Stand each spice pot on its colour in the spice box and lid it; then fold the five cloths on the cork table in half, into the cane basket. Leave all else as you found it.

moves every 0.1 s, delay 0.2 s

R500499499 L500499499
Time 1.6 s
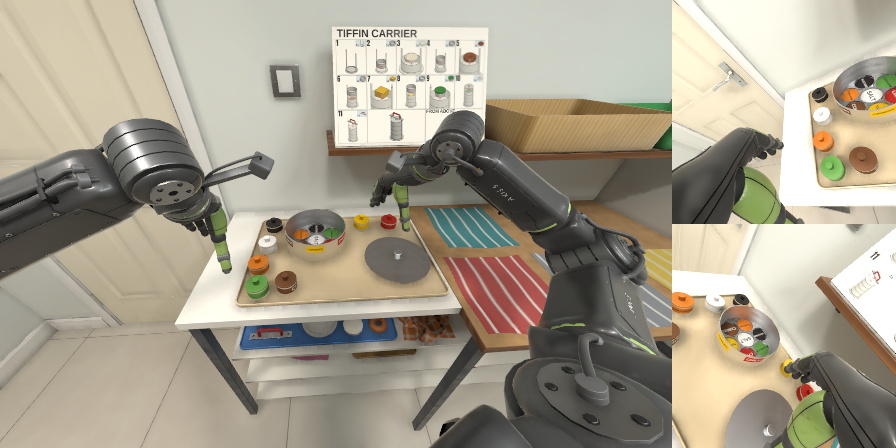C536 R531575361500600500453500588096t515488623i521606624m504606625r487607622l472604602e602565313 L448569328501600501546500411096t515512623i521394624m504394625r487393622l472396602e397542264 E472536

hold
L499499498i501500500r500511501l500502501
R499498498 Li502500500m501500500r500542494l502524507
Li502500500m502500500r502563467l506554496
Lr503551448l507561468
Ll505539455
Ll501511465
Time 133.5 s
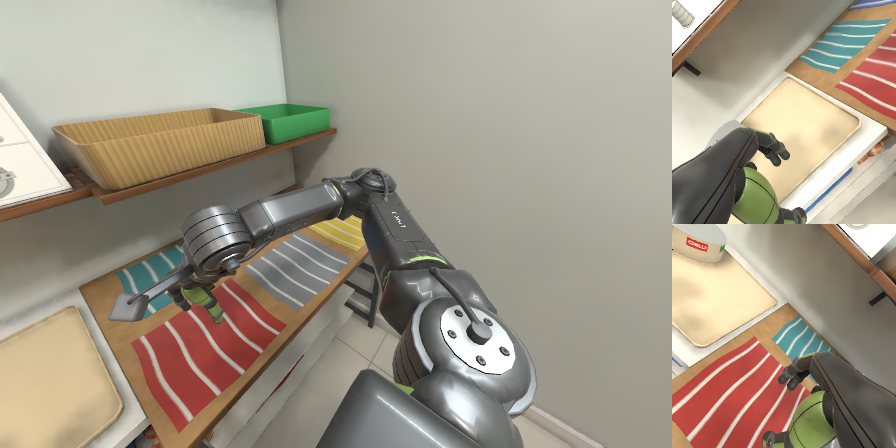C534 R438593312500600500410500543059t515510624i524584625m506584625r490540566l479539560e519553356 L390593244500600500570500429059t515491624i524416625m507416625r490459565l479461559e395558155 E446534

B500441501
B500445501
B500450501
B500456500
R500499498 B500462500
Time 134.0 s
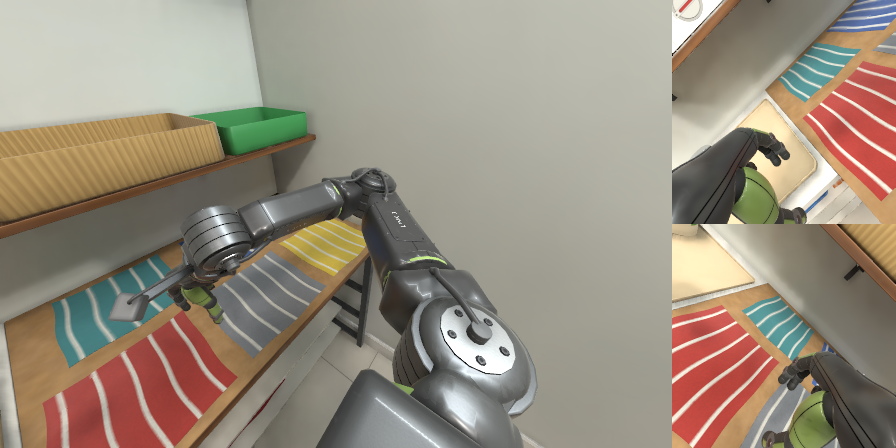C535 R438593312500600500410500543059t515510624i524584625m506584625r490540566l479539560e518553355 L390593244500600500570500429059t515491624i524416625m507416625r490459565l479461559e394558154 E446534

B500470500
B500477501
B500485501
B500493500
hold
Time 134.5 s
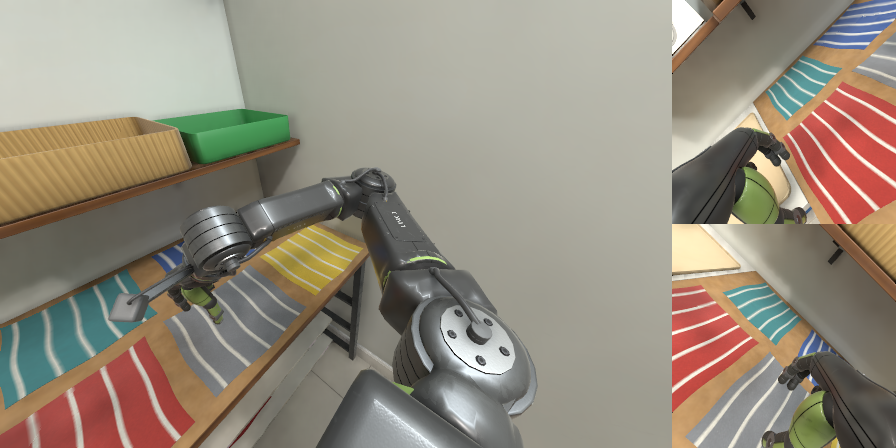C535 R438593311500600500410500543059t515510624i524584625m506584625r490540566l479539560e517553353 L390593244499600500570500429059t515491624i524416625m507416625r490459565l479461559e392558152 E446534

hold
hold
hold
hold
E504500
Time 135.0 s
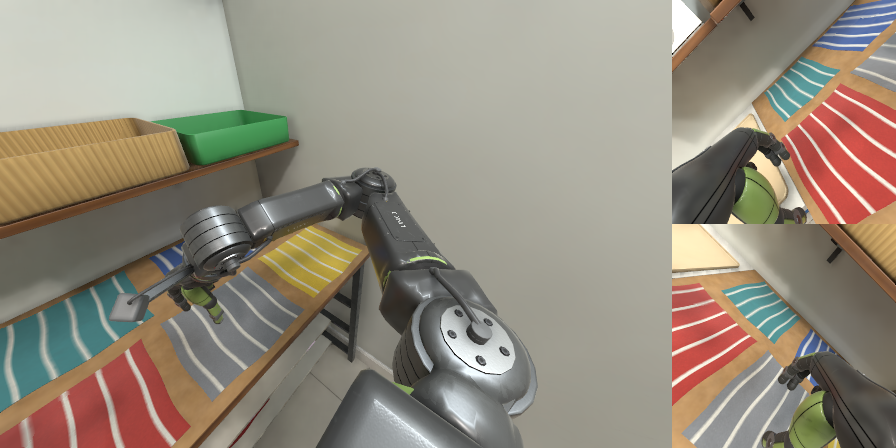C534 R438593312500600500410500543059t515510624i524584625m506584625r490540566l479539560e518553354 L390593245500600500570500429059t515491624i524416625m507416625r490459565l479461559e393558153 E446534

E523500
E554500
E588500
E614500
E624500
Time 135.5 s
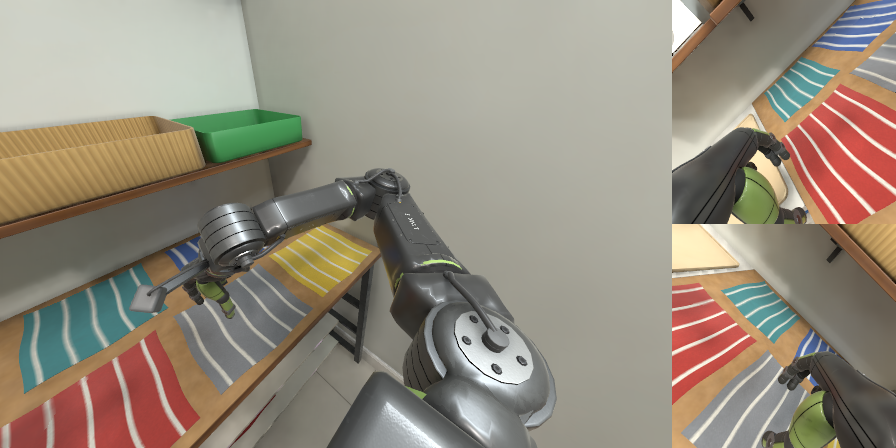C534 R450593319500600500416500555059t515510624i524584625m506584625r490540566l479539560e534553350 L394593259500600500560500420059t515491624i524416625m507416625r490459565l479461559e384558167 E453534

E618500
E595500
E560500
hold
hold
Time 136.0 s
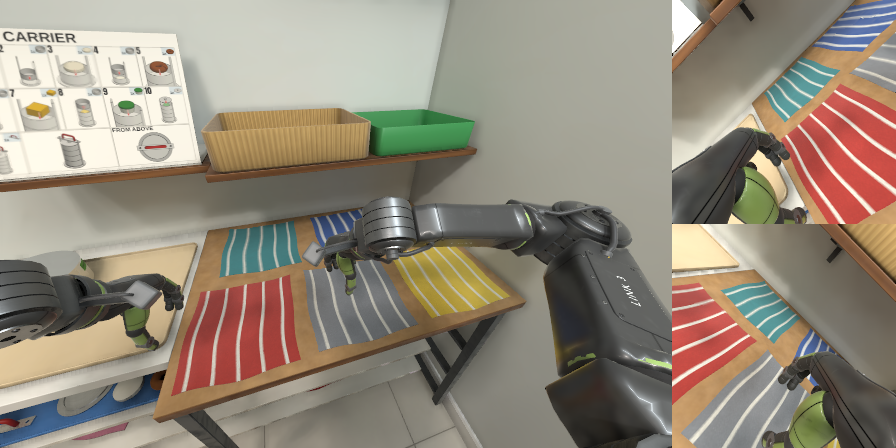C534 R511593331500600500462500593059t515510624i524584625m506584625r490540566l479539560e598553309 L430593314500600500504500400059t515491624i524416625m507416625r490459565l479461559e370558244 E488534

hold
hold
hold
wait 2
B508497500
B521491499
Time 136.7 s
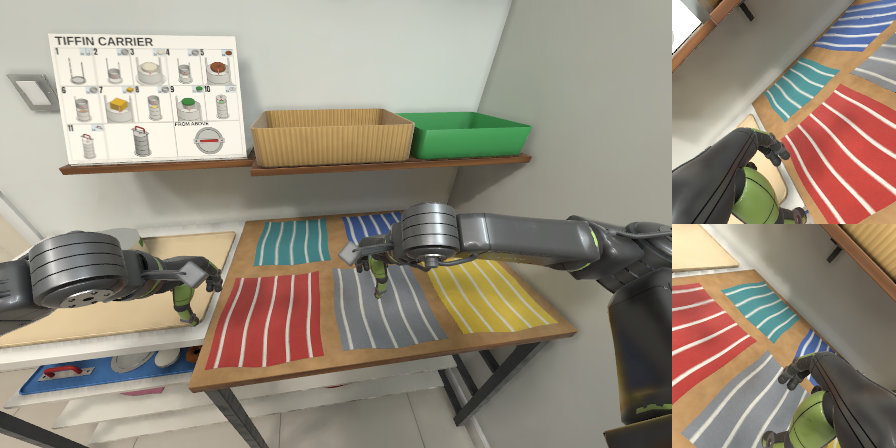C534 R518593330500600500468500595059t515510624i524584625m506584625r490540566l479539560e603553303 L436593318500600500498500400059t515491624i524416625m507416625r490459565l479461559e371558253 E491534

B535485498
B543481497
B544481497
B537484498
B525490499
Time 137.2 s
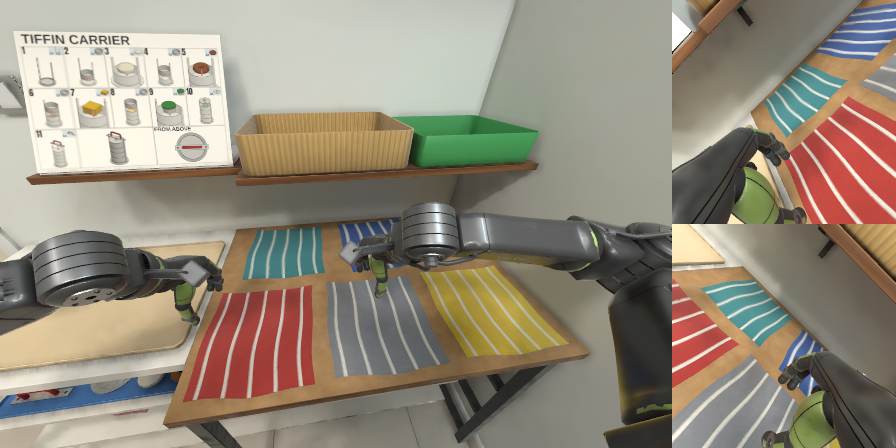C535 R518593330500600499469501595059t515510624i524584625m506584625r490540566l479539560e602553299 L436593318499600500498500400059t515491624i524416625m507416625r490459565l479461559e370558249 E491534

hold
hold
hold
hold
hold
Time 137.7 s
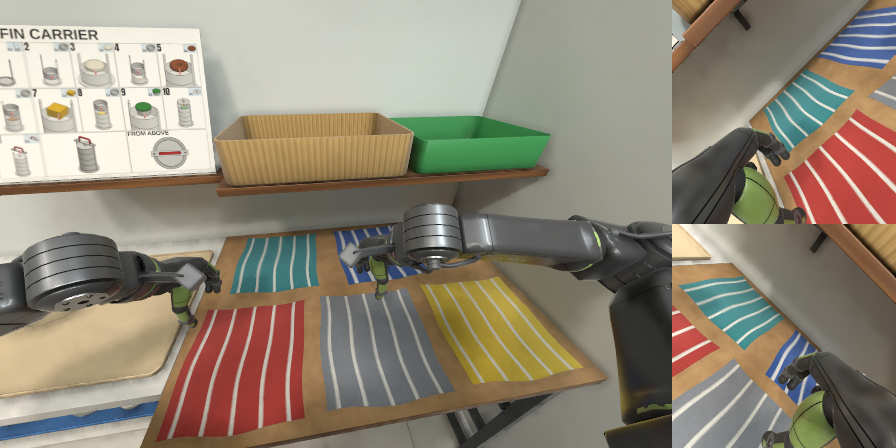C534 R518592330500600501468499595059t515510624i524584625m506584625r490540566l479539560e603553303 L436592318500600501498501400059t515491624i524416625m507416625r490459565l479461559e371558253 E491534

hold
hold
hold
hold
hold
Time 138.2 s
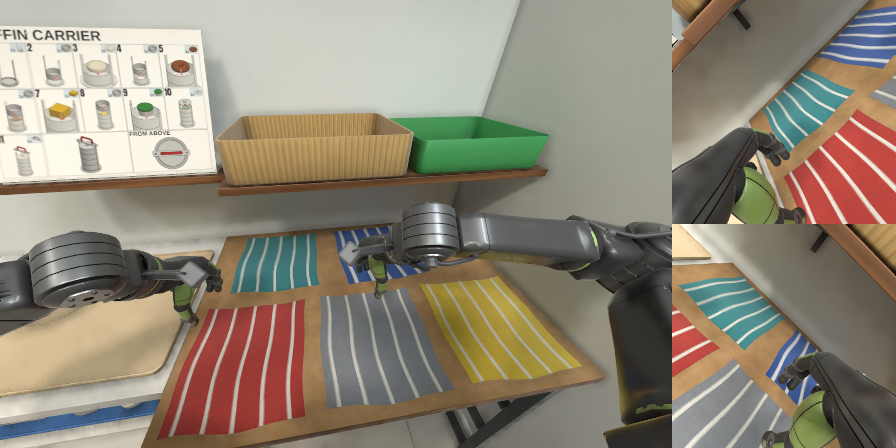C534 R518593330500600500468500595059t515510624i524584625m506584625r490540566l479539560e603553302 L436593318500600500498500400059t515491624i524416625m507416625r490459565l479461559e371558252 E491534

R493502497 L499502497t500499500
R486505494t500501500i500499500 L497505495t500498500i500501500m500501500
R482506492m500499500 L496507494t500499500
R481506492500501500500m500500501 L495507493t500499500
R481506491m500499500 L495508492i500501500m500501500
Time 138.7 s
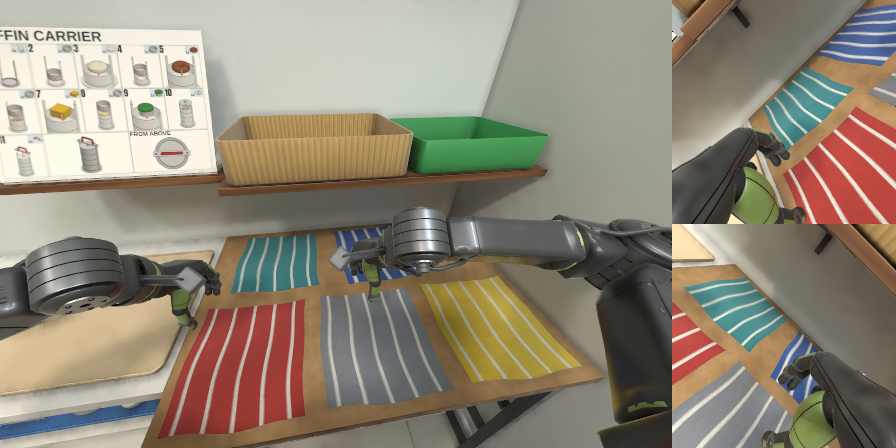C534 R513595328500600500468500595058t515510624i524583625m506584625r490540566l479539560e598553306 L435595317500600500498500400058t515490624i524417625m507417625r490459565l479461559e371558250 E491534

R481506491 L496508492500499500500t500499500
R479507491t501505500i500497500m500497499r500500499l500500499 L496508493t500494500i500503500m500502500
R477507491500501500500t501500500i500499500m500499500l501500500 L495509492t500499500i500501500m499500500
R476508490t501505500i500497500m500497500l500500499 L494510491t500495500i500503500m500503500
R475509489t500499500i500499500m500500501l500500501 L494510491t500501500i500501500m500501500
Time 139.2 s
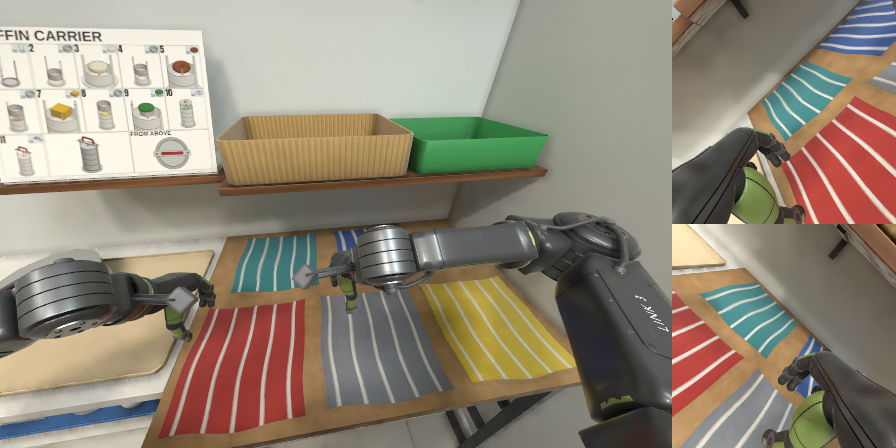C534 R501599324500600500470500595054t515513624i524581625m506582625r490540566l479539559e585555313 L432600313500600500499500400053t515486624i524419625m506418625r490459565l479461559e369560244 E491534

R475509488501501500500t500505500i500498500m500498500l500500499 L495511491t500495500i500502500m500502500
R474508489t499500500m500499500r500500501l500500501 L495510492500499500500t500501500i499500500
R475508490 L495510491t500496500i500502500m500502500
R475509490500501500500t499500500 L496510492t500501500i500501500
R476508489i500499500m500499500 L497511494
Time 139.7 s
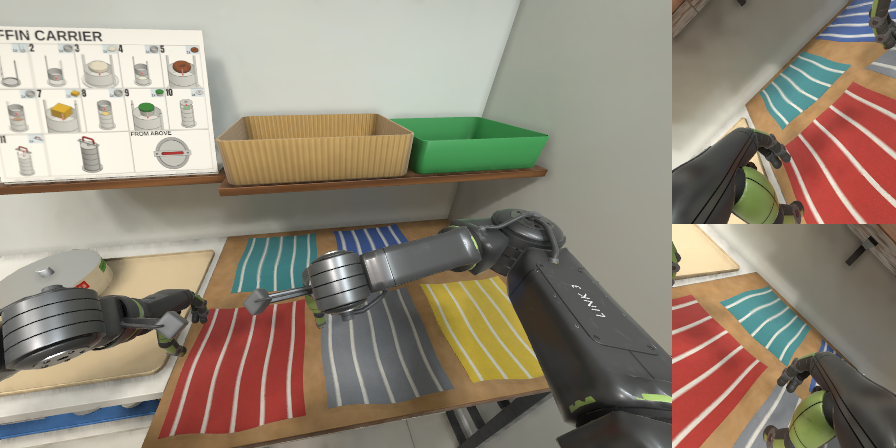C534 R487604318500600500471500596050t515515624i524580625m506580625r491540566l479539560e568557319 L429606309500600500500500400049t515484624i523420625m506420625r490459565l479461559e368561237 E491534

R478508489t500501500 L498511496
R482509492t501505500i500497500m500498500r500500499l500500499 L500511497
R486511494t501500500i500499500m500499500 L501511498
R491514496t500499500 L501511499
R496516497 L501510499
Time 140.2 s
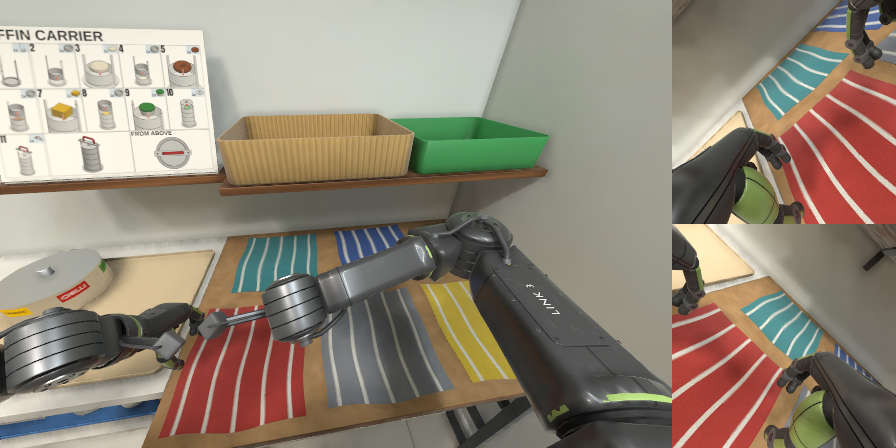C534 R475610314500600500472500596045t515517625i524578625m506578625r491540566l478539559e554560320 L428613307500600500500500400048t515485624i524421625m506421625r490459565l479461559e367563234 E491534

R500517499 L501509499
R501516499l500500501 L501508500
R501510499500501500500
L501500499
hold
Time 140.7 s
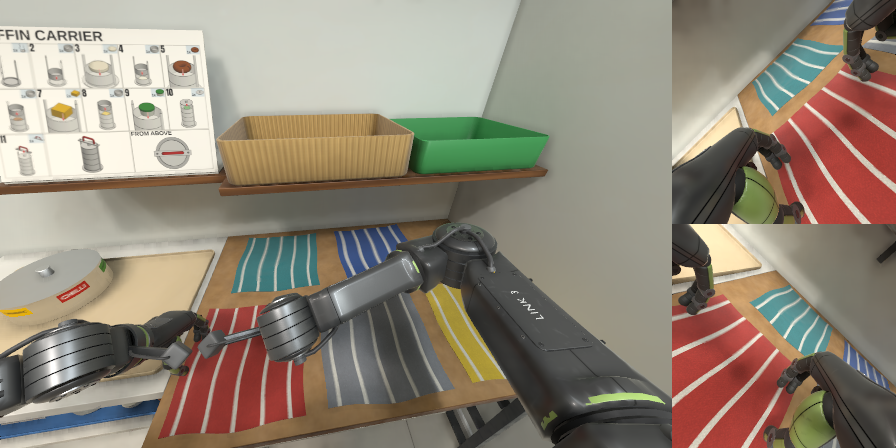C534 R474618313500600500473500596048t515515624i524578625m506578625r491540566l478539560e552565319 L428618307500600500500500400048t515485624i524421625m506421625r490459565l479461559e367564234 E491534

R501499499 L501499499
hold
R501502499 L501501500
R501504498 L501503500
R501504498 L501504500
R501504498 L500503500
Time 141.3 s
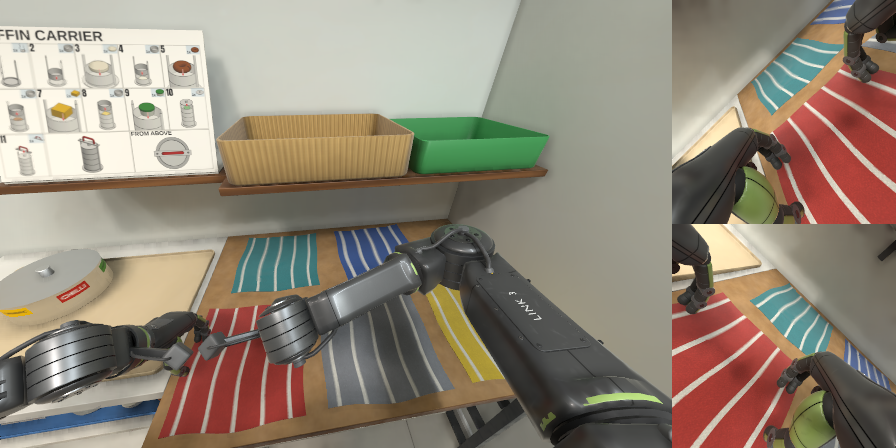C534 R474619313500600500473500596048t515515624i524578625m506578625r491540566l478539560e552565319 L428619307500600500500500400048t515485624i524421625m506421625r490459565l479461559e367565234 E491534

R501505498 L500503500
R501505498 L501504499
R501504498 L501504499
R501504498 L501503500
R501504498 L501503500
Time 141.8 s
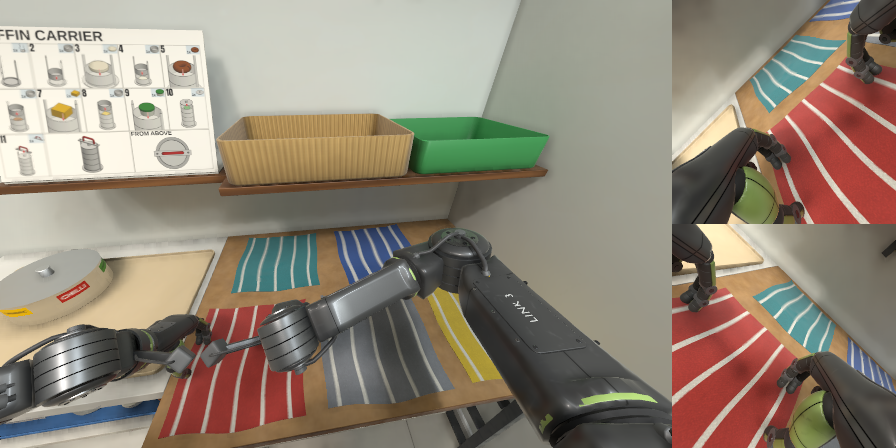C534 R474622312500600500473500596048t515515624i524578625m506578625r491540566l478539560e551567319 L427622307500600500500500400048t515485624i524421625m506421625r490459565l479461559e368565234 E491534

R501502498
hold
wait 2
R501500500 L501500499
R501501500 L501501500
R501502499 L501502500
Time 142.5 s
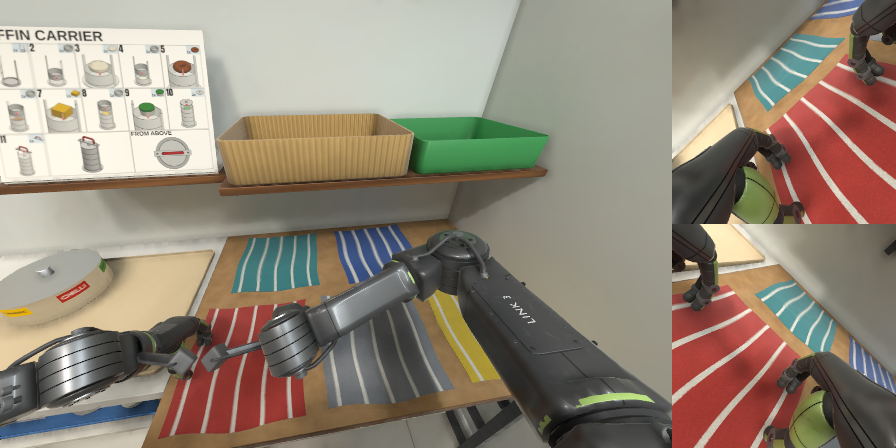C534 R474624312500600500473500596048t515515624i524578625m506578625r491540566l478539560e551568319 L427623307500600500500500400048t515485624i524421625m506421625r490459565l479461559e368566235 E491534

R501502499 L501502499
R501502499 L501502499
R501502499 L501501499
R501502500 L501501499
R501501500 L501502499
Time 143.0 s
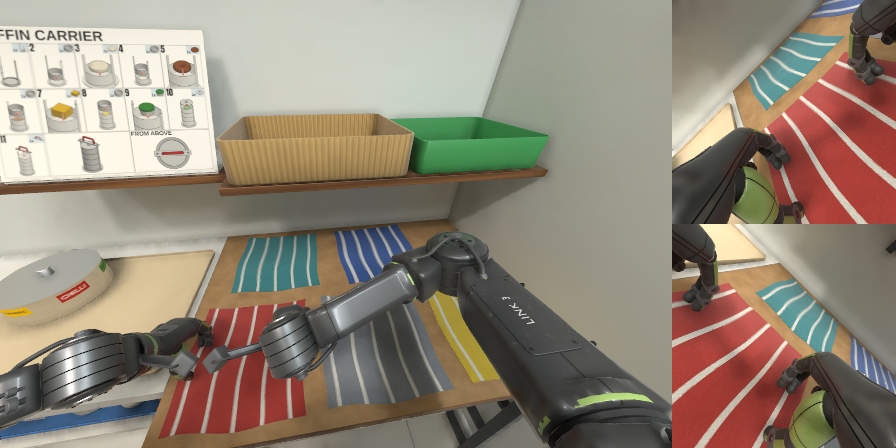C534 R474625312500600500473500596048t515515624i524578625m506578625r491540566l478539560e551569319 L427625307500600500500500400048t515485624i524421625m506421625r490459565l479461559e368566235 E491534

R501501499 L501502499
R501502499t500502500i500498500m500498500 Lt500498500i500502500m500502500
Rt500506500i500497500l501500499 Lt501493500i500503500m500503500
R501502500t501511498i499494499m500495499r499500497l501500497 Lt501486498i499507499m500506499r500500497l500499498
Rt501516498i499492499m500493499 L500502499t501481497i499510499m500509498l501500497
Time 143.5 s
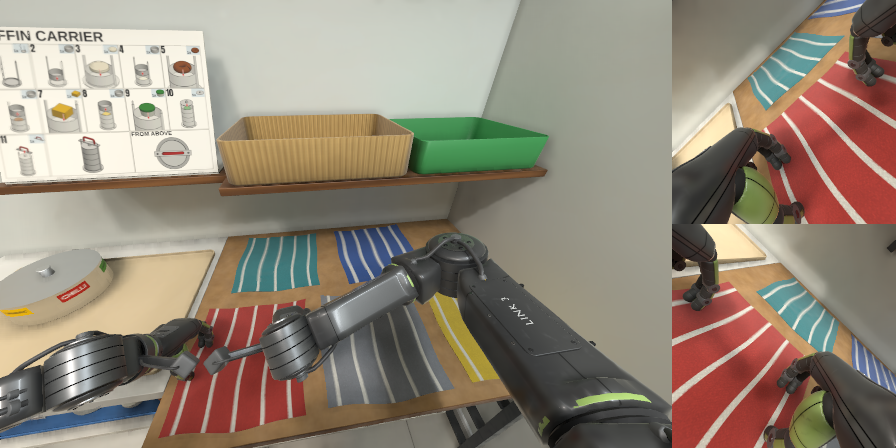C534 R474626312500600500473500596047t515516625i524577625m506577625r491540566l479539560e551569319 L427625308500600501500501400046t515483624i524422625m506423625r490459565l479461559e368567235 E491534

Rt501515497i499493499r500500497l501500497 Li499510499m500508498l501500497
Rt501510498i500493499m500495499r500500497l501500497 Lt500493499r499500497l501499497
Rt500503500m500496500 L500502498t499511503i501500501m500497502r499500502l500500503
Rt500499501i500496500m500498500r500500497l500500498 Lt499513503m500496502r500500502l500500503
Rt500496502r500501497l500500498 Lr500500502
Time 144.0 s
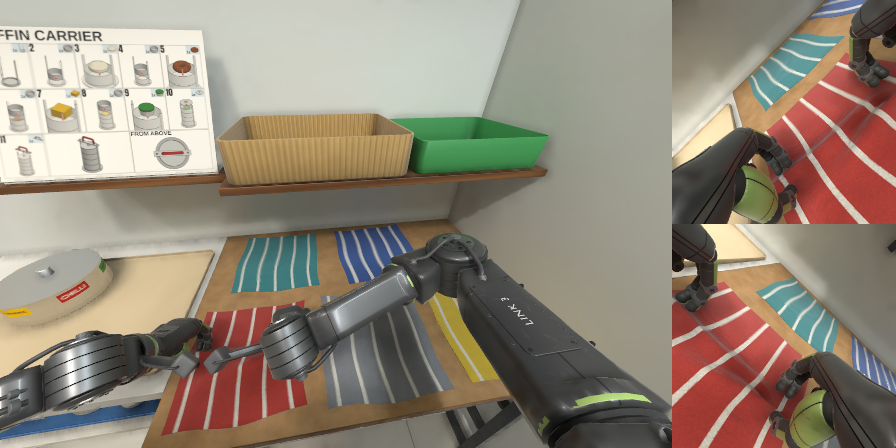C534 R474626312500600500473500596023t516532622i524570624m506569624r490540561l479539555e551569319 L427625308500600501499501400023t516468623i523429625m506431623r490459562l479461556e368567235 E491534

R502502498r500501498l500501498 Lt500506501r500500502l500500501
Rt500497501m500500501l500501500 Lt500503500i500501500m500502500l500500501
Rr500500501 L501502499
Rt499495501i500498500r500499508l500499506 Lt500499500i500503500m500503500
Rt500499500i500499500r500499507 Lt501493499
Rt500504500i500498500m500498500r500500503l500500502 Lt501483496i499507499m500506498r500500498l500500498
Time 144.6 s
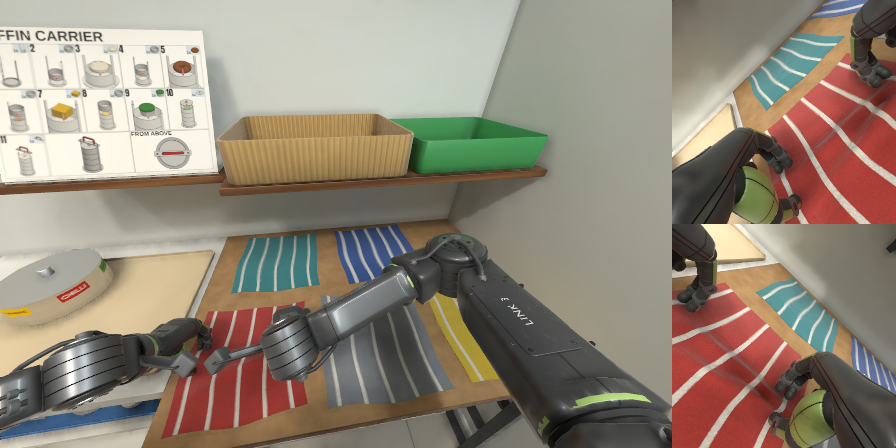C534 R474626312500600500473499596024t516530623i524570625m506568625r490540561l479540555e551569319 L427625308500600501500501400032t515477624i524429625m506430625r490460566l479461560e368567235 E491534

R502502499t500505499m500498499r500500497l501501497 Lt502475492i499512497m500510496r500500497l501500497
Rt500505499i499497500m500497499r500500497l501501497 Li499513497m500510497
Rt501510497i499493499m500495498r500500497l501501498 L500501498t501489497r500500497l501499497
R501499499500500500500t501509498i499493499m500495499r500500497l500500498 L501499500500500500500t498516506i500495502m500494503r500500503l500500502
R501499499l500500498 Lt499508504i500499501m500498502r500500502l500500502
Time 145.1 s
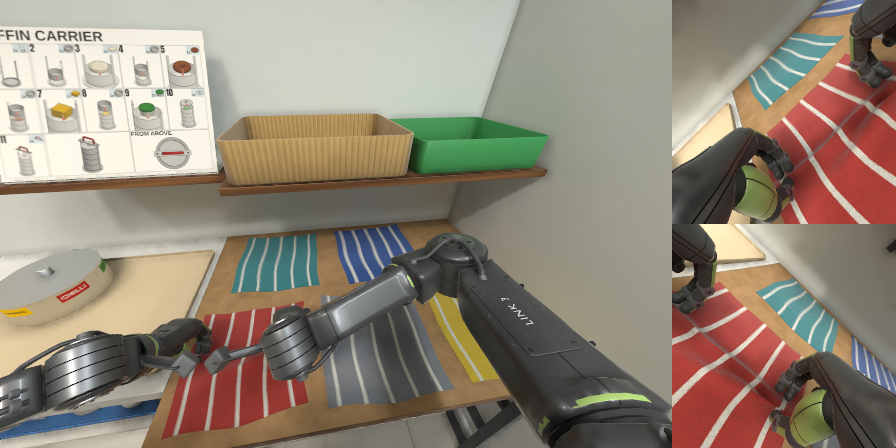C534 R474626312499600500473499596018t516535622i524570625m506566624r490540562l479540556e551569319 L427625308500600501500501400000t517454618i523438623m506440622r490460563l479461557e368567235 E491534

Rt500505499i500495499m500497500r500500497l500500498 Lt500497500i499504500m500504500r500499499l500500499
Ri500496499m500497499l500501498 Lt502486495i499507498m500509497r500500497
Rt500503499m500497499r500501498l500501498 Lt501487495r500500497
Rt500501500m500498500 Lt501494498i500504499m500504499r500500497l501499498
Rt499497502i500501501m500500501r499501499l500501499 Lt500499500i500502500m500501500l501499498
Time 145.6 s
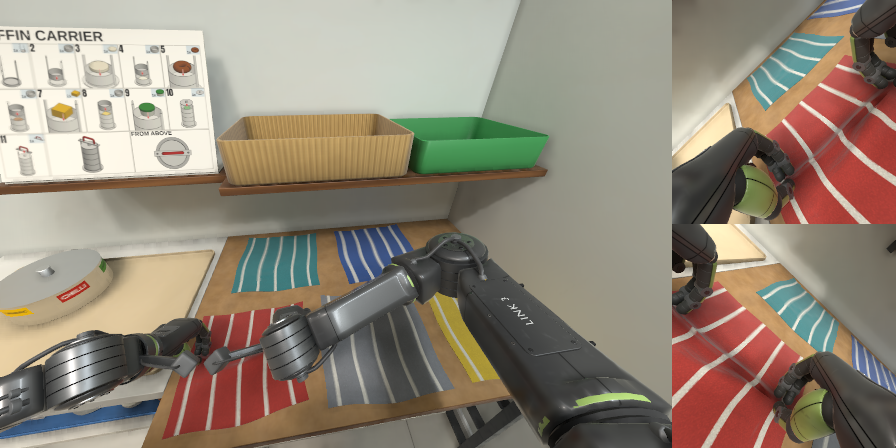C534 R474626312500600500473500596001t517544620i523561624m506560623r491540558l479541552e551569319 L428625308500600501500501400000t516455620i522442623m506443622r490459562l479461556e368567235 E491534

Rt499494502i500502501m500502501r499501499 Lt500503502i500500501m500499501r500499497l500499498
Rt499494502m500502501r499502500 L501499499t499504502m500499501r500499497l500500498
Rt499495502r500501501l500499501 Lt499505502i501499501m500498502l500499498
Ri501501501r500500502l501499503 Lr500499500l500500499
Rt500498501m500501501r500499503l501499503 Lt500503501r500500502l500500501
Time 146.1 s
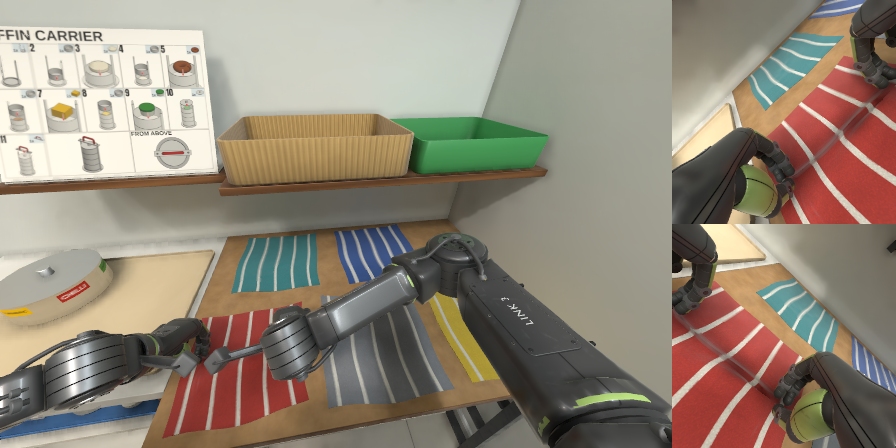C534 R474626312500600500473500596007t516539622i523562624m506560624r490542557l478542551e551569319 L428625308500600501500501400001t516458622i523442624m506442623r490458558l479460553e368567235 E491534

Rt500498501r500499503l501499503 Lt500512502i501491501m500492501r500501505l500501504
Rr500499503l500499503 Li501489501m500490501l500501504
Rr500500503 Li500488501m500490501
Rl500500502 Lt500507501i500491501m500493501r500500502l500500502
Rr500500502 Lr500500502
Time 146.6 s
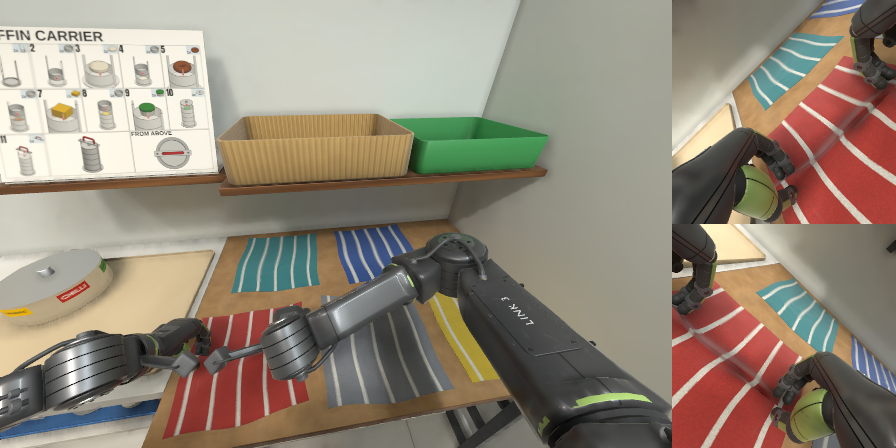C534 R474626312500600500473500596010t515537624i524562625m506561625r490541561l479540556e551569319 L428625308500600501500501400019t515469624i524435625m506434625r490459562l478460556e368567235 E491534

Rl501500501 Lt500505500l500500502
Li500498501m500499501r500500502
Rr500500501l500500501 Lt500507500i500496501m500496501
R501497500t500498500 L500497500i501496501r500500502l501500501
R501493500t500496500i500501500m500501500r500500501l500500501 L500494500t500501500l501501501
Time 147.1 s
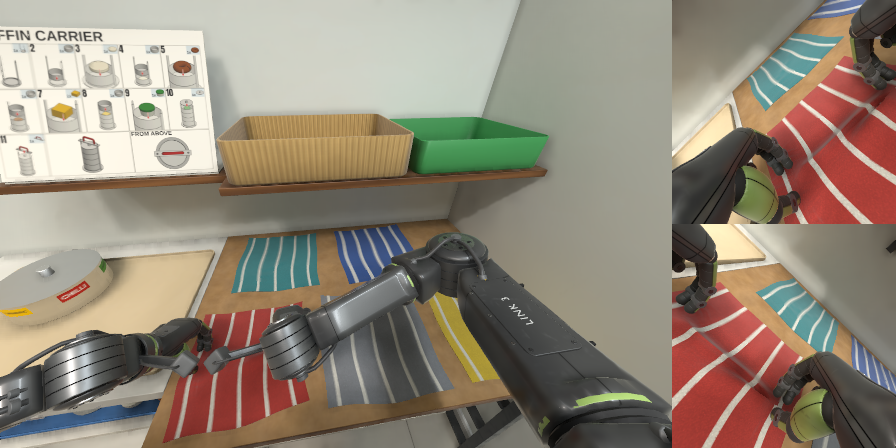C534 R474626312500600500473500596010t515537624i524562625m506561625r490541564l479540558e551569319 L428625308500600501499501400030t515476624i523431625m506431625r490459565l478460558e368567235 E491534

R501491500t500494500i500502500m500503500r500500502 L501492499t500498500i501500500m500500499
R501493499501500500500i500501500l501500501 L502493497501500501500t500501500i500499499m500499499
R501496499t500485500i500512500m500513500 L501495497t500513500i499489499m500489499
R502498500t500479500i500519500m500520500 L500498497501500500500t500513500i499489500
R502499501 L500499497
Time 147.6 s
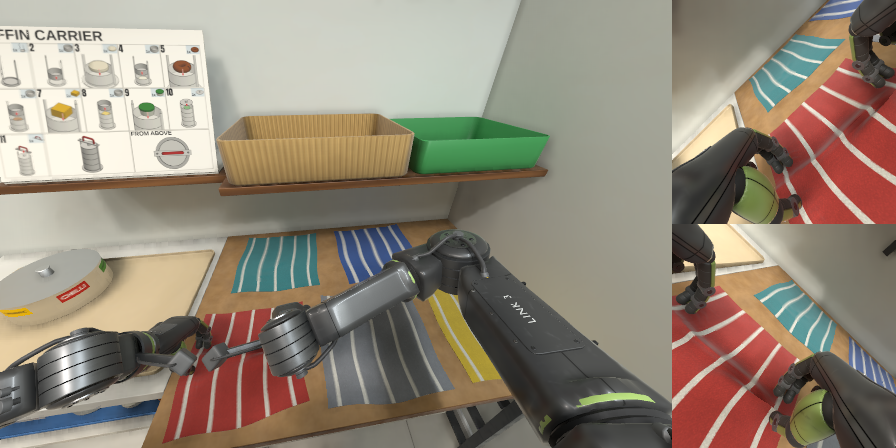C534 R474623312500600501473499596019t515530624i524564625m506564625r490541566l479540559e551567319 L428622307500600501500501400035t515478624i524427626m506427625r490459566l479461559e367566234 E491534

Rm500509500 L501499496i500498500
Ri500503500 L501499496
Rl500499500 L501499496
hold
L501499498
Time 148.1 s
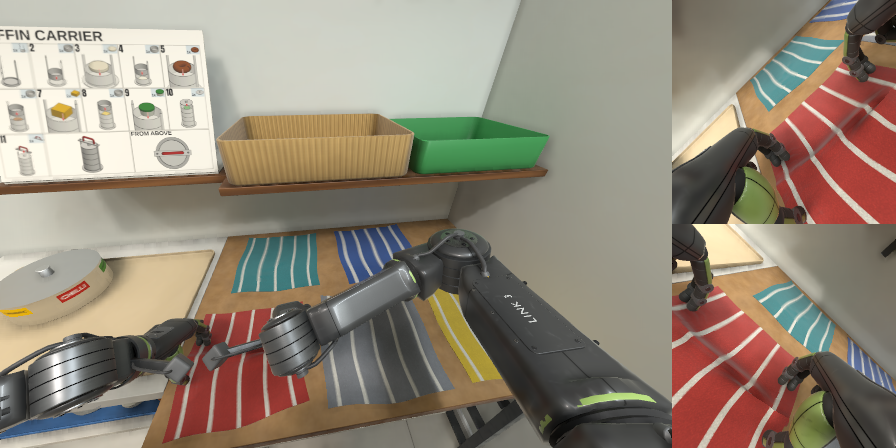C534 R474623313500600501473499596057t515510624i524583625m506583625r490541566l479540559e552567319 L427622306500600502500502400058t515490624i524417626m506417625r490459566l479461559e367565232 E491534

hold
hold
R501501499 L501500499
R501503499 L501502499
R501504500 L501504500
R501504500 L501504500
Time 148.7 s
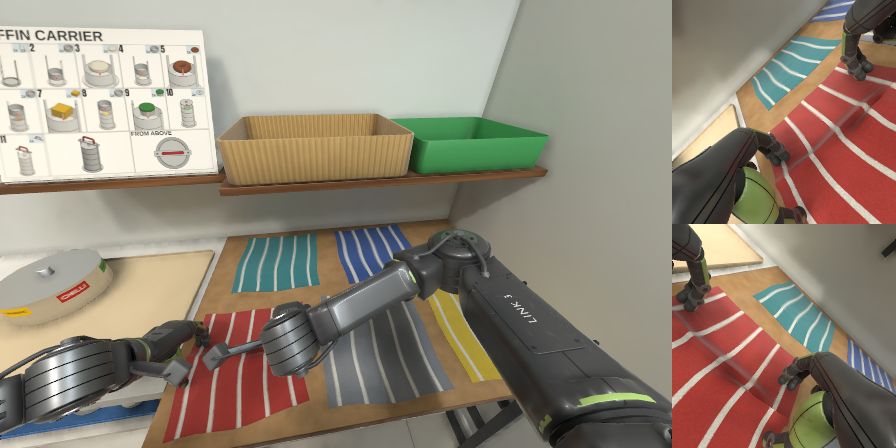C534 R474624313500600501473499596058t515510624i524583625m506583625r490541566l479539559e552567319 L427623305500600502500502400058t515490624i524417625m506417625r490459566l479461559e367565232 E491534

R501503499 L501502499
hold
R501499499
hold
hold
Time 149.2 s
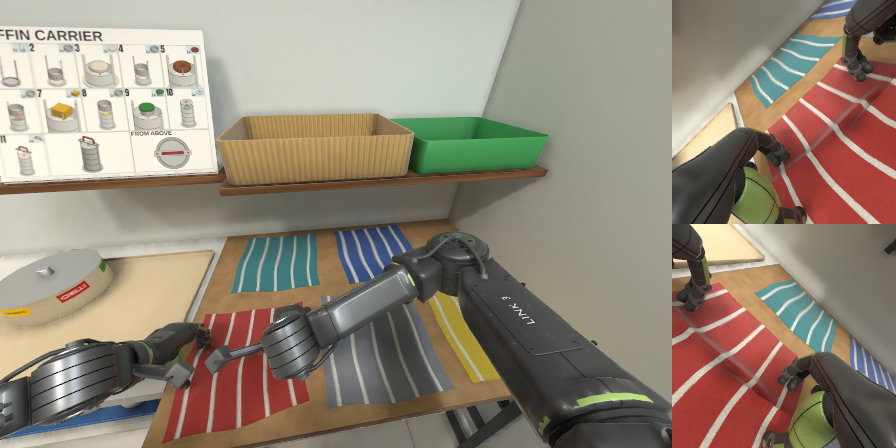C534 R474625313500600501473499596058t515510624i524583625m506583625r490541566l479539559e551568319 L427624305500600502500502400058t515490624i524417625m506417625r490459566l479461559e367566232 E491534

R501500500 L501500500
R501502500 L501502500
R501503499 L501503499
R501503499 L501503499
hold
R501503500501500500500 Lm500500501
hold
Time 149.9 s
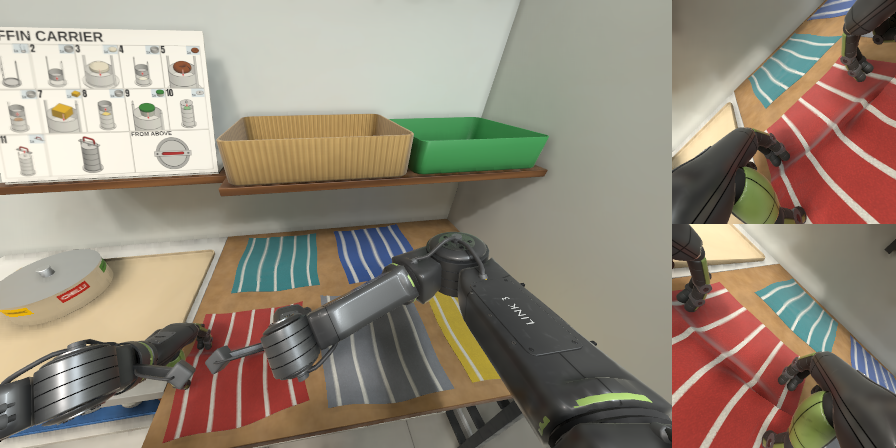C534 R474626313500600501473499596057t515511624i524583625m506583625r490541566l479539559e551569319 L427625305500600502500502400058t515490624i523417625m506417625r490459566l479461559e367566233 E491534

Rt501500501
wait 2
R502503499 L501502499
Rt501502500i500497500m500498500 Lt501497500i500502500m500502500
Rt501505500i500495500m500495500 Lt500494500i500505500m500505500
Ri500495500 L501503499
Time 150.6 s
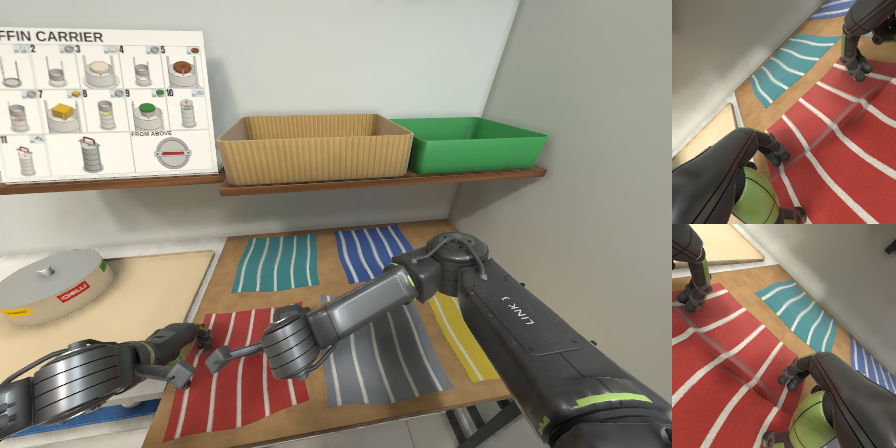C534 R474626313499600501473499596057t515511625i524583625m506583625r490541566l479539559e551569319 L427625305500600502500502400058t515490624i523417625m506417625r490459566l479461559e367566233 E491534

R501502500i500495500m500495500 Li500505500m500505500
Rt500505500i500495500m500495500 Li500505500m500505500
Ri500495500m500495500 Li500505500m500505500
Rt501500500i500495500m500496500 L500502500t501500500i500505500m500505500
Rt501500500i500495500m500496500 Li500505500m500505500
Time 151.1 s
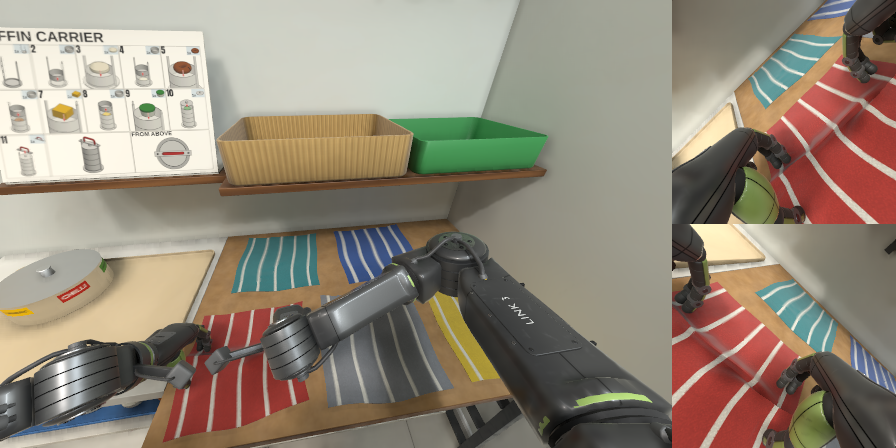C534 R474626313500600501473499596048t514512624i524575625m506575625r490541566l479539559e551569320 L427625305500600502500502400051t514489624i524423626m506421625r490459566l479461559e367566233 E491534

Ri500495500m500496500 L500503500i500506500m500505500
Ri500495500m500496500 Li500506500m500505500
Ri500495500m500496500 Li500506500m500505500
Ri500495500m500496500 Li500502499m500505500
R502503500i500495500m500496500 Lm500505500
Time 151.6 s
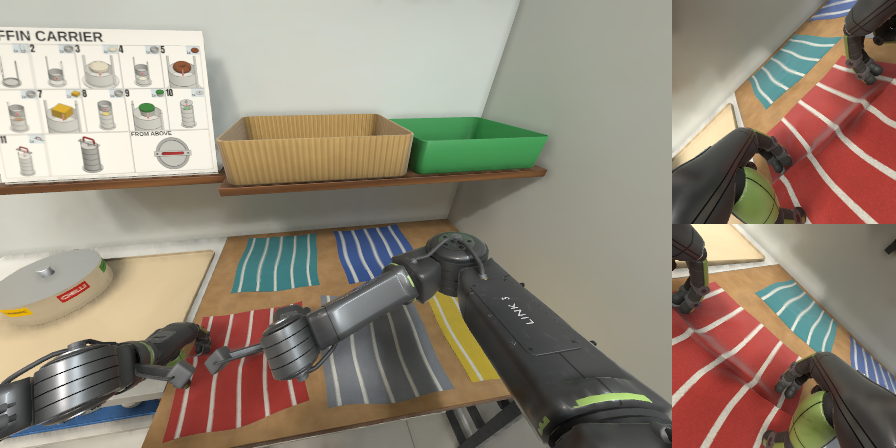C534 R474626313499600501473499596042t514511624i524567625m506569625r490541566l479539559e551569319 L427625306500600503500503400048t515490624i524426626m506428625r490459566l479461559e367566233 E491534

Ri500495500m500496500 Lm500505500
Ri500495500m500496500 Lm500505500
Ri500494500m500496500 Li500499500m500505500
Ri500494500m500496500 Lm500505500
Ri499493499m500496500 Lm500505500
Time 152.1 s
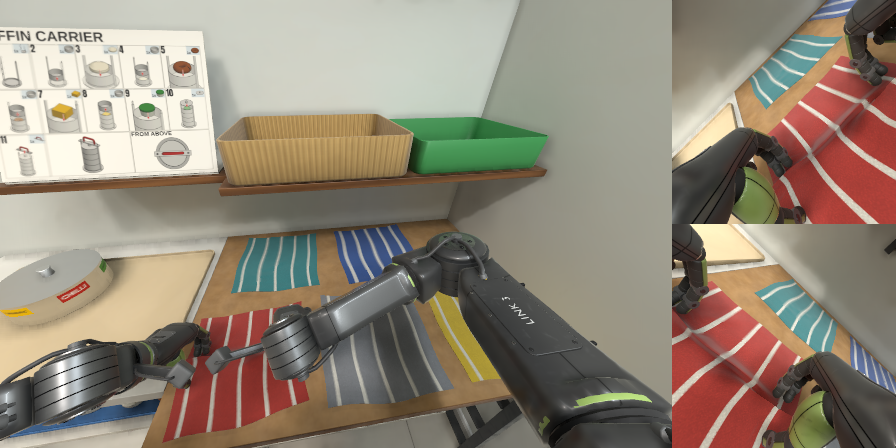C534 R474626313499600501473498596036t515511624i524560626m506563625r490541566l479539559e551569319 L427625306500600502500502400043t515490624i524428625m506434625r490459566l479461559e367566233 E491534

R501503499i499493499m500496500 Lm500505500
Ri499493499m500496500 Lm500505500
Ri500495500m500495500 Li500499500m500505500
Ri500495499m500495500 Lm500505500
Ri500495499m500495500 Lm500505500
